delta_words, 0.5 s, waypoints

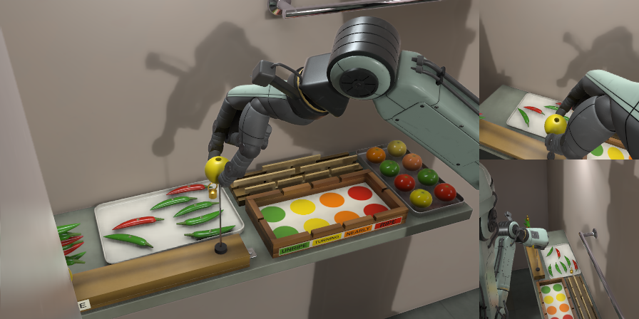R -22 405 566, -44 88 -16, -34 1 94, 19, tips 20 30 148, 20 82 150, 8 54 75, -14 51 68. Camera 1296, 1 57 82, 100 -1 0

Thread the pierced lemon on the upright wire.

R down 58 away 1 tipaway 0 close 15t502520494i503479495m500500500r500500500
